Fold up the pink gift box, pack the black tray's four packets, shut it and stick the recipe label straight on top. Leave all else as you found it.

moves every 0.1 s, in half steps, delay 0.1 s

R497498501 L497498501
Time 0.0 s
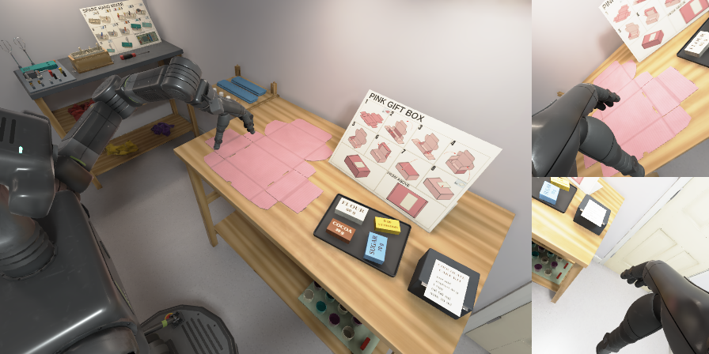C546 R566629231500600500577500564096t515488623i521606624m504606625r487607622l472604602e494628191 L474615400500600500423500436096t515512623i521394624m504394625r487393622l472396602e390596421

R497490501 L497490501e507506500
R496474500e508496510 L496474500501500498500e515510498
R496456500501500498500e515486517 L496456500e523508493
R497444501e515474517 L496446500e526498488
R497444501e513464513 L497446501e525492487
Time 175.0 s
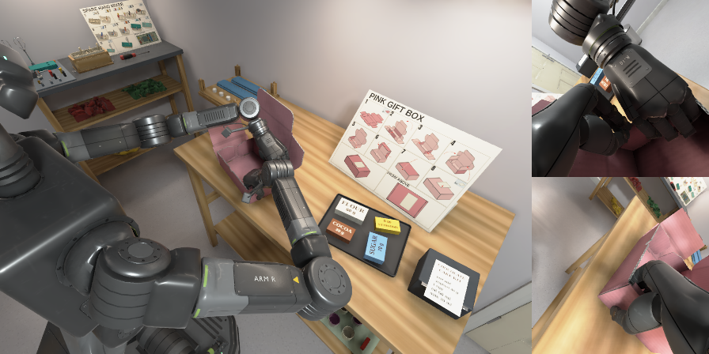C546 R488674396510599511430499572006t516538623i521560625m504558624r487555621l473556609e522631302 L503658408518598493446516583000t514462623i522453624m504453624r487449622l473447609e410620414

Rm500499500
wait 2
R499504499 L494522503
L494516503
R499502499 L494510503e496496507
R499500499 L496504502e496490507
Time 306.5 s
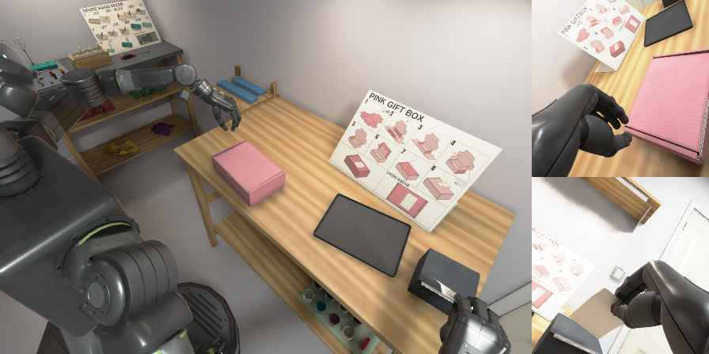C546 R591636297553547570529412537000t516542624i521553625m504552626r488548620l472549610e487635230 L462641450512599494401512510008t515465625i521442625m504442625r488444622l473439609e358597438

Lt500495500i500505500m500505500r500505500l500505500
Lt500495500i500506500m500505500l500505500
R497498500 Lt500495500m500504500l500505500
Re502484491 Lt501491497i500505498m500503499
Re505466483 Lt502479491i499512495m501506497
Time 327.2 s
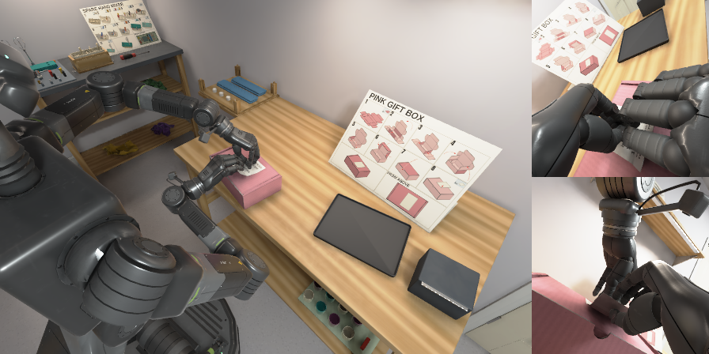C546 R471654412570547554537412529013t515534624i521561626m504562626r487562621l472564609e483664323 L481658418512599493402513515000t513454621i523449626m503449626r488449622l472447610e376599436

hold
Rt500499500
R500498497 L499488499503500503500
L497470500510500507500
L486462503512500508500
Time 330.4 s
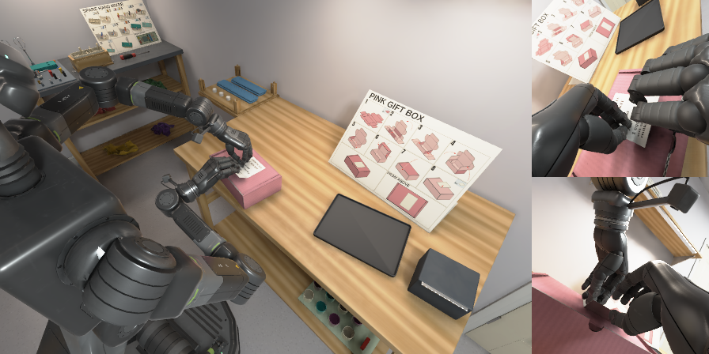C546 R467654408570547554537412529015t514532624i521561626m504562626r487562621l472564609e481666321 L474658421508600500401508515000t513456622i523449626m504449625r488449622l472447610e371596437

R509482476t501496500i500504500m500503500r500504500l500504500 L497506497
R519466452t501491500i500509500m500508500r500509500l500509500e514508464 L497508497
R537454436t500486500i500514500m500513500r500510500l500513500e523510442
R555452434t500486500i500514500m500514500r500511500l501511500e538500437 L498506496
R572458439r500510500l501508500e559482438 L497488494497502500500
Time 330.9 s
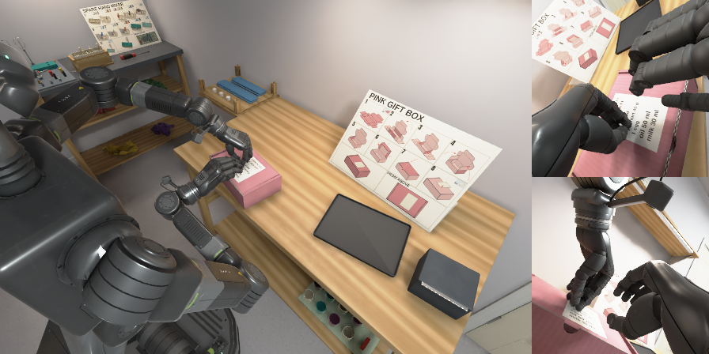C546 R472647399570547554537412529037t515521624i521573626m504573626r487571621l472575609e486667312 L474658421509600500402509515000t513456622i523449626m504449625r488449622l472447610e371596437

R584470447l500505500e569472433 L497470489496502499500
R591480451e572464427 L493460478494500497500
R594484453e570458423 L489466465494500497500
R594486453e567450421 L484484455496500496500
R596486455e563442416 L482496454497500494500
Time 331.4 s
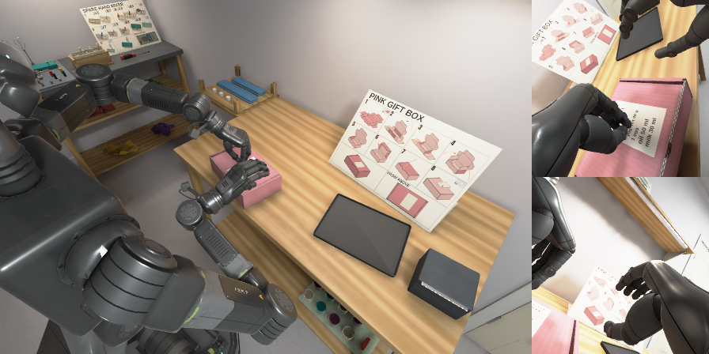C546 R494641387570547554537412529050t515514624i521579626m504580626r487580621l472582609e504658293 L473652416510599496402511515000t513456622i523449626m504449626r488449622l472447610e369593437

R594486456e557434417 L487510469
R589486459 L492518488
R557490473 L497524497
L499524499t501499500
R500498500 L499524501
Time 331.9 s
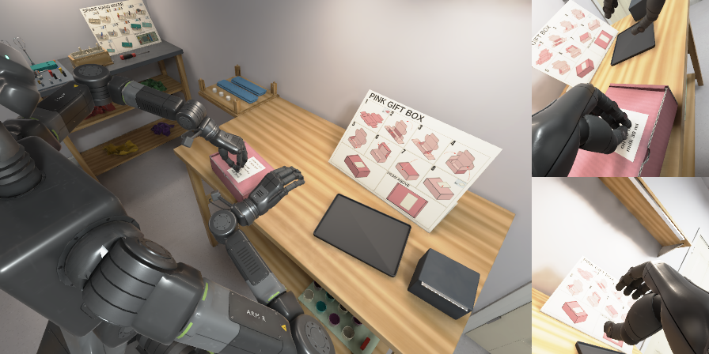C546 R514639378570547554537412529050t515514624i521579626m504580626r487580621l472582609e514645278 L471656411512599495402513515000t513456622i523449626m504449626r488449622l472447610e368595437

R497498500 L499522501
L497512500i499502500
hold
hold
hold
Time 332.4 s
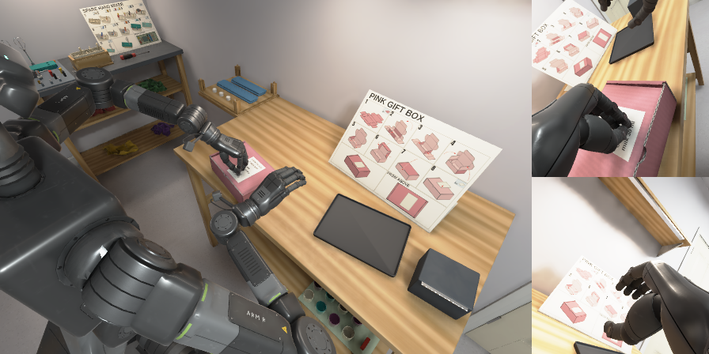C546 R514639378570547554537412529050t515514624i521579626m504580626r487580621l472582609e514645278 L471659411513599495402513515000t514456622i522449626m504450625r488449622l472447610e368597437

hold
hold
R497498503
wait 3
L493480502499502501500t500502500i501499500m500498500r500498500l500498500
L488454508496502502500t500512502i501491502m500489502r500492500l499492501
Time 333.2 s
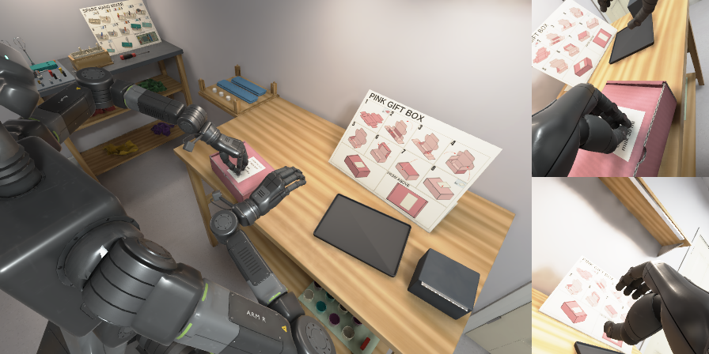C546 R514639378570547554537412529050t515514624i521579626m504580626r487580621l472582609e513645278 L471659411513599495402513515000t514456622i522449626m504449625r488449622l472447610e368596437

L477440531t500522502i501481502m500484502r500480501l499481500
L463450555497502500500t500523501i500481501m500483500r500484500l500481500e455480502
L454462574i499485499m500489498r500491499l501487499
L449464583t501507500i498492498m500492499r500493499l501493499
L446470583i498497499
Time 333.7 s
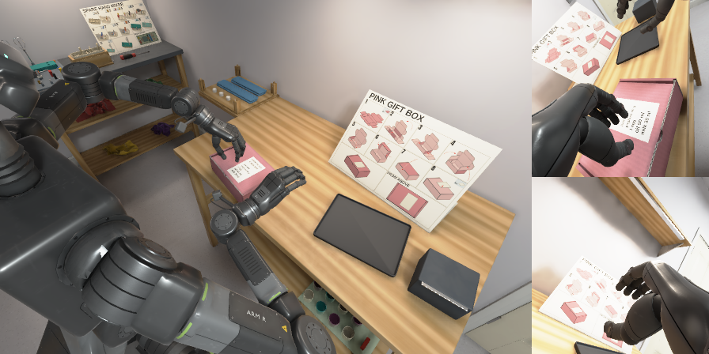C546 R514638378570547554537412529050t515514624i521579626m504580626r487580621l472582609e513645278 L464647422512599493402513517037t514481623i523427627m504430625r488430622l472426610e356593438

L446468586t501500501i499500499
L447468584t501499501
L449468586
L449468583e473496497
L453470579e479492497
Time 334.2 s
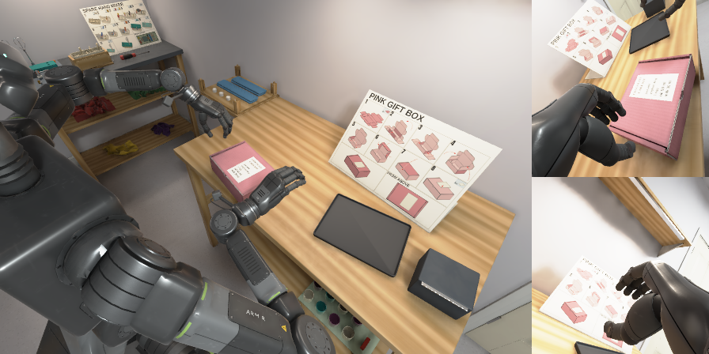C546 R513639378570547554537412529050t515514624i521579626m504580626r487580621l472582609e513645278 L451640444512599493402513517040t515481624i521426626m504426626r488425622l473423609e346595437

L470478551
L488490519
hold
L500498497
hold
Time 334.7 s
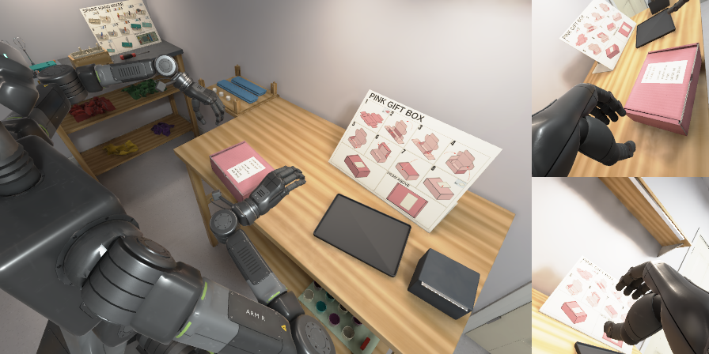C546 R513639378570547554537412529050t515514624i521579626m504580626r487580621l472582609e513645278 L446637453512599493402513517040t515481625i521426626m504426626r488425622l473423609e344594437

hold
hold
hold
hold
hold
